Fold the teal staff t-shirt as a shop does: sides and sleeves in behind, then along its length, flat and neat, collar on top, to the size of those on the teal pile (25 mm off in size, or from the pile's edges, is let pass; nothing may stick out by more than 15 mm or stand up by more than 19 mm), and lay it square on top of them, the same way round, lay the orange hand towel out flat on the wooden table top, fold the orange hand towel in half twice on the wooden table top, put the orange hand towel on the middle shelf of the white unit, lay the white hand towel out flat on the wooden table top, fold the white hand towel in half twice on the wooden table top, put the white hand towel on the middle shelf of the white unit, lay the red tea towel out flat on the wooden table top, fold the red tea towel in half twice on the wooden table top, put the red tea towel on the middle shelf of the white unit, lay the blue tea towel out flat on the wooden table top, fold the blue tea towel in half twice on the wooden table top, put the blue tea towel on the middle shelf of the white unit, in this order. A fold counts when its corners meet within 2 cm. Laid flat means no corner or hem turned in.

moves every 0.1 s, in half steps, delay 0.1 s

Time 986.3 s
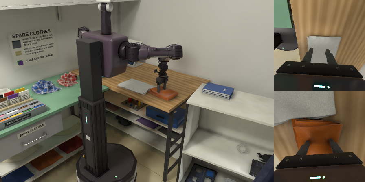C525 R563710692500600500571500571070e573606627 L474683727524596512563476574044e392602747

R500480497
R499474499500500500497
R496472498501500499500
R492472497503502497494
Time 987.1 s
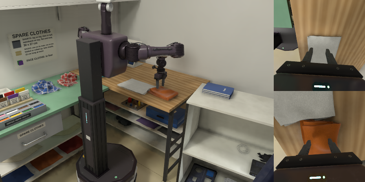C525 R557700690503600503572496569060e575601623 L474683727524596512563476574044e392602747

R447472486503504497500
R443474484
R450480486501502499500
R462486488501502499500
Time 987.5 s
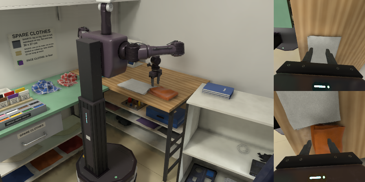C525 R546694687505600504574494567056e574599623 L474683727524596512563476574044e392602747

R481492493
R495496497500500500497
R500500497500500500497
R500500497500500500497
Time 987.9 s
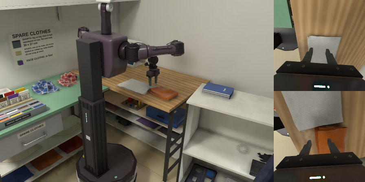C525 R543693687505600505574493567056e574599624 L474683727524596512563476574044e392602747

hold
hold
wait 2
R498512504503502497500
R498526510504504496494
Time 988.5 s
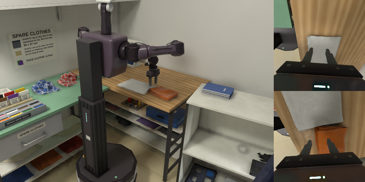C525 R543694687505600505574493567053e574600624 L474683727524596512563476574044e392602747

R498538513506506492500
R498544515509506489489
R498544510509506489500
R497538505508506491500
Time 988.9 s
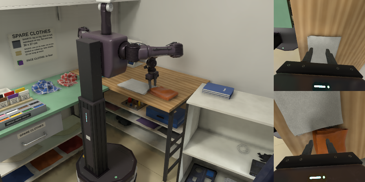C525 R543704690513599510576484562042e573605628 L474683727524596512563476574044e392602747

R499530501506504495500e497510511
R500524497e497508505
R501520499501500499500
R499518499
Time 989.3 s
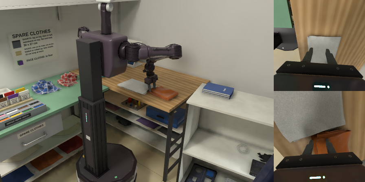C525 R543710690516598512577480560042e572608630 L474683727524596512563476574044e392602747

R499510499
R500504497500500500494
R501502499501500499500
R504500502504500496488
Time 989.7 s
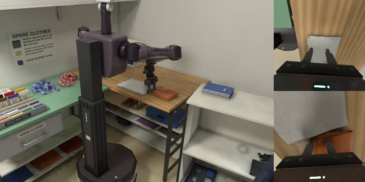C525 R543712691516598513577479560037e572609630 L474683727524596512563476574044e392602747

R504500502505500493500
R504500502505500493493
R504498502
R504498502501500499496
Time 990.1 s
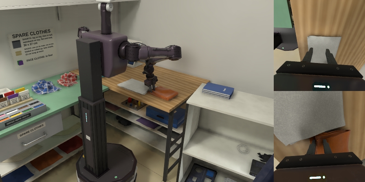C525 R544711691520597516576474560023e572609630 L474683727524596512563476574044e392602747

R505498503
R504500502500500500495
R504498502
R503498500500500500492
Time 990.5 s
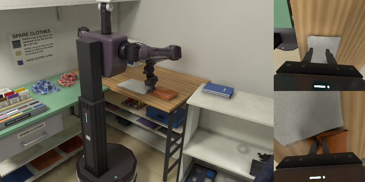C525 R545711692521597516576474560015e572609630 L474683727524596512563476574044e392602747

R504498502500500500492
R504500502
hold
hold
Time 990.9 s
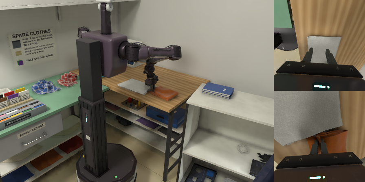C525 R546711693521597516576474560009e572608630 L474683727524596512563476574044e392602747

R501500499
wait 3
R499496499
R499490499
R500484497
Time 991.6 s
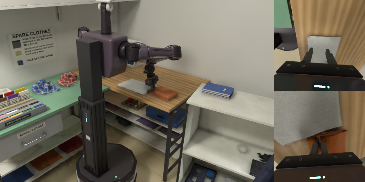C525 R546710693521597516576474560008e572608630 L474683727524596512563476574044e392602747

R499482496
R496484496
R495488497
R492492494
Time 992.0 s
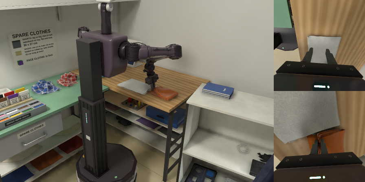C525 R545707692521597516576474560008e572607630 L474683727524596512563476574044e392602747

R488494492
R485496492
R485498492
R485500492
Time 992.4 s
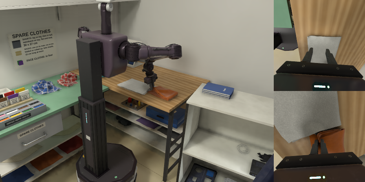C525 R543706691521597516576474560008e572607630 L474683727524596512563476574044e392602747

R488502492
R490508495
R493514495e497504508
R495514497
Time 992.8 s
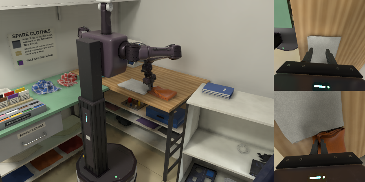C525 R540708690521597516576474560008e572608631 L474683727524596512563476574044e392602747

R497510497
R497506497
hold
hold
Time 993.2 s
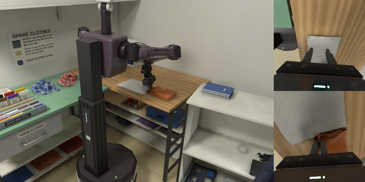C525 R540710690521597516576474560008e571608632 L474683727524596512563476574044e392602747

hold
R500498497501500501516
hold
R499500499500500500500
R499500499
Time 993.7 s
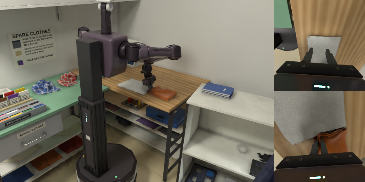C525 R540710690520597516576474560008e572608631 L474683727524596512563476574044e392602747

hold
hold
hold
hold
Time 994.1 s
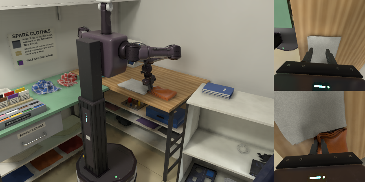C525 R540710690520597516576474560024e572608631 L474683727524596512563476574044e392602747

hold
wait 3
R499498496
R496496496
R493492493500500500503
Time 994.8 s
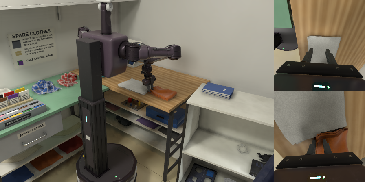C525 R539709690520597516576474560024e572608631 L474683727524596512563476574044e392602747

R492488491
R491484490500500500505
R488480489
R491476490
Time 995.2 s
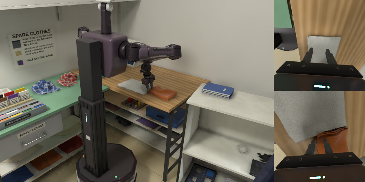C525 R538706688520597516576474560029e572607631 L474683727524596512563476574044e392602747

R491472490
R495468494497500503510
R501468499494496508500
R515470502489494512510
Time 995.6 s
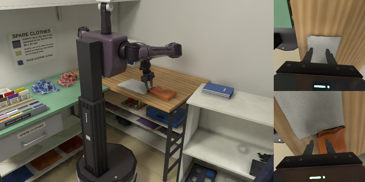C525 R537700687517597514576478561039e573604629 L474683727524596512563476574044e392602747

R529470509488494516500
R533474513488494516505
R530478513491494511500
R521486508494496505500e498484504
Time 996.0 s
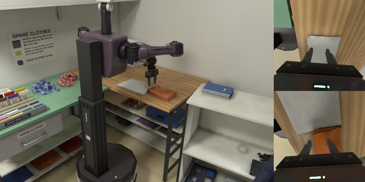C525 R543694690507600506575491566054e574600626 L474683727524596512563476574044e392602747

R510494502497498503500e498492504
Re498500504
hold
hold
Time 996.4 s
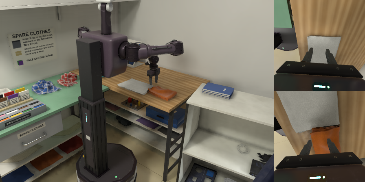C525 R545693690505600505574493567054e574599626 L474683727524596512563476574044e392602747

hold
R502494496 L501500501500506500500
R505490493 L504500504500514500500
R509484492 L505498509500520500500
R510480491e502480490 L505498512500526500503
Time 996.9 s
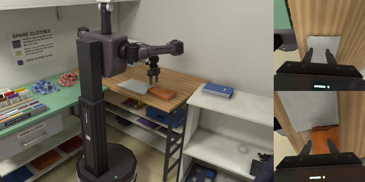C525 R546692690505600505574493567054e574598625 L475683728525596509569476568044e390602747

R510480491e502480490 L503498513500530500500
R510480491e501486492 L502498514500530500504
R510480491e501486492 L498500515500530500500
R510482491e501486492 L496498514500530500500
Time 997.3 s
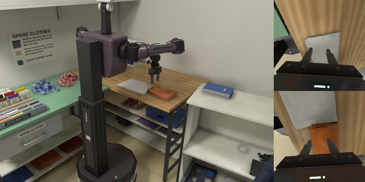C525 R548688688505600505574493567054e574594622 L475684731526597504581476553048e387602745

R512484492e501486492 L494498514500528500500
R509486492500500500503e502492490 L492500512500530500500
R507484493e501484492 L491498511500530500500
R509486495503498500500e498480494 L488498511501528501503
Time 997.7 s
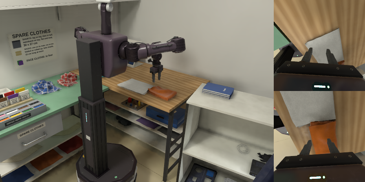C525 R550685687505600505574493567054e575591620 L474683735526597498591476533048e384602744

R509486495504496499500e502492485 L482500513503528503500
R506486495507494499500e503498482 L479502513505530503500
R506488495507492499500 L475504517505530503500
R507488496507492499500 L469506522504528504500
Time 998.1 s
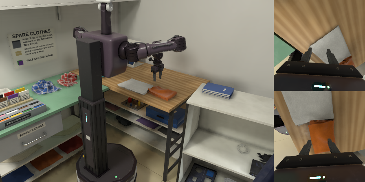C525 R552681686506599510571489570057e575589615 L469684739523597495597478508051e382601743

R507488496509492498500 L463508525505528506500
R507488496509492498500 L460508527505528506500
R506490498507492499500 L456510531505528506500
R506490498507492499503 L451512533505528506503
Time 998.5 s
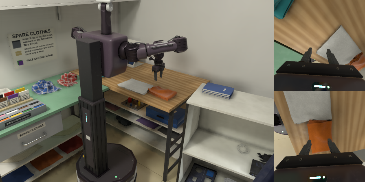C525 R554679686506599516566484573057e576589609 L461686745517598494597482486051e378602741

R506490498509492498500 L447514534504528504500
R506490498509492498500 L444512536505530503500
R504492499509490498500 L441514536507530505500
R504494499507492499500 L440514535505528506500
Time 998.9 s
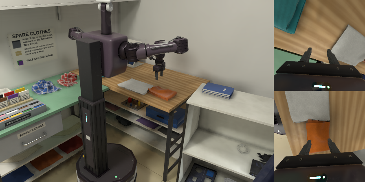C525 R555678686506597521562479576060e576590604 L450689752513599494593485466054e372602737

R504496499506494500500 L449512530504522504500
R503496500504496499500 L462510520503516503500
L481504509
L493500501501502501500
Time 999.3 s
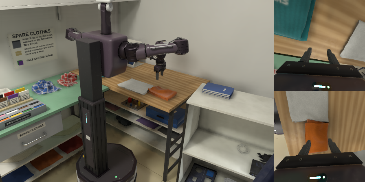C525 R556677686506597525558476578060e576590602 L440692758510599494587489452054e369603734

L499498499
hold
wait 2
R499498496
hold
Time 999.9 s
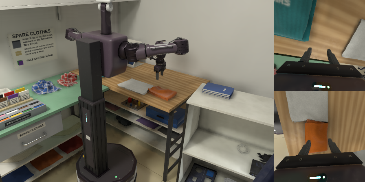C525 R556677686506597525558476578060e576590602 L440692759509599495587490452054e369603734

hold
hold
B500496495
B500484481
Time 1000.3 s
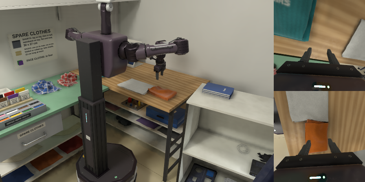C525 R557676684507597525559476577060e576590600 L442692758509599495587489451054e370603735

B499469463
R509502489 B499458450
B499454446
B499459453
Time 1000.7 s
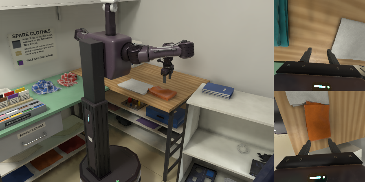C525 R576677658509597524569476568060e584590571 L472692746508599494580490440054e397603733

B499471467
B500488486
hold
R491496511499498499500
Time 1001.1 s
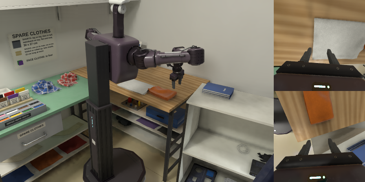C525 R582676646511596524572476565060e586590560 L483692741508599493576490436054e409603730

hold
hold
hold
hold
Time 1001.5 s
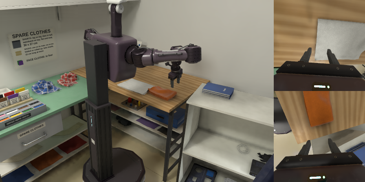C525 R583677646511596524572476565060e586590559 L484692740508599493576490436054e409603731

hold
R494498502
hold
L499500499
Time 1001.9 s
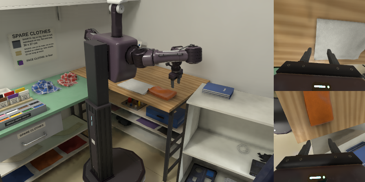C525 R583677646511597524572476565060e586590559 L484692741508599493576490436054e409603731

L497512497
L494528500
R500498497 L491544502
L490554504
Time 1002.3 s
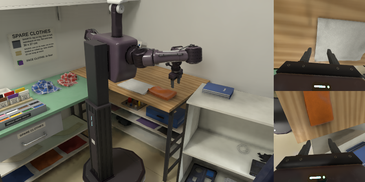C525 R583677646511597524572476565060e586590559 L483700741508599493576490436054e410604731

L489554502
L493546501
L497536500
L497530497
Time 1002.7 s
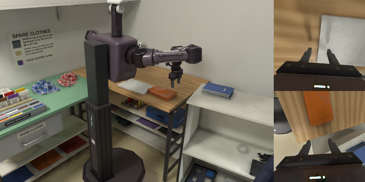C525 R583677646511597524572476565060e586590559 L481710742508599493576490436054e412606732

L497524497
L499520499
L499512499500498500500
L500506497500498500492
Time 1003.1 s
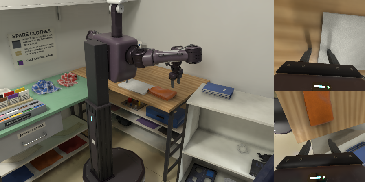C525 R583677646511597524572476565060e586590559 L481714742508599493576489436054e413607733

L503502495500500497500
L505500493499500496484
L509500492496500496500
L507502493497500497484
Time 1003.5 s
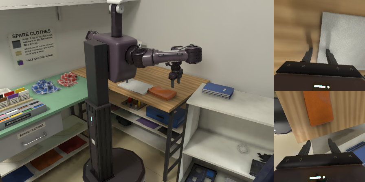C525 R583677646511596524572476565060e586590559 L483714741511599491576486437032e413607733

L506500492496500496500
L505500493495500494494
L505502493495500494500
L503500495496500496493
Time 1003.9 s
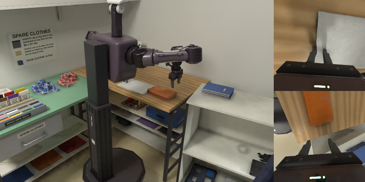C525 R583677646511597524572476565060e586590559 L484714740514598488576482437024e412607732

L505500493495500494500
L505502493493500493491
L506502492491500487491
L505502490488500484494
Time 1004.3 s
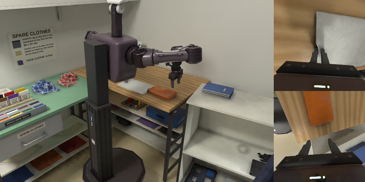C525 R583677646511597524572476565060e586590559 L485714739521596483574473438011e410607731

L502502493491500490495
hold
L500504497
hold
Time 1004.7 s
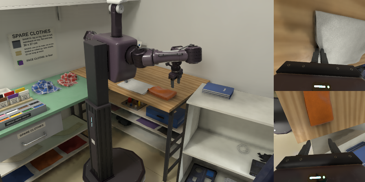C525 R583677646511597524572476565060e586590559 L485713738525595479573467440007e409607731

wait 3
L500500497501500501500
L502494496503500503500
L502486496504500504500
L500480494504500504490
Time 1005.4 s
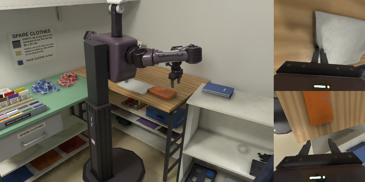C525 R583677646511597524572476565060e586590559 L486712738524595480573469439005e409606731

L503476495504500504500
L505472493505500506500
L505470493505500506500
L506470492505500506500
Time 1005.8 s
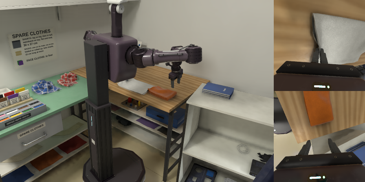C525 R583677646511597524572476565060e586590559 L486706737519597484574475438004e409606731

L510466491507500507500
L515462487508500509500
L519460483509500510500
L522458480508500512500e539490519
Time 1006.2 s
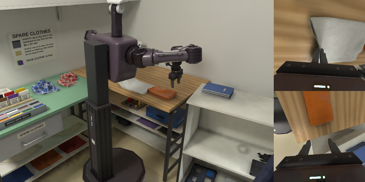C525 R583677646511597524572476565060e586590559 L490698735513599490576483437004e412605732

L524460479508500512500e547488520
L528464478509502510500e550488520
L528470475511500512500
L531472472511500512500
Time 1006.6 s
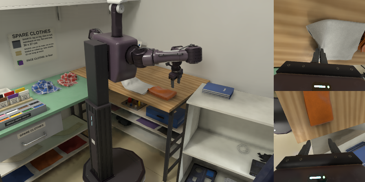C525 R583677646511597524572476565060e586590559 L495691731506600495577492436004e422602736

Re501500501 L536474468510500515500e585472518
L540478467510500515500e601458515
L543480467512500513500e604452506
L540484464512500513500e606454496
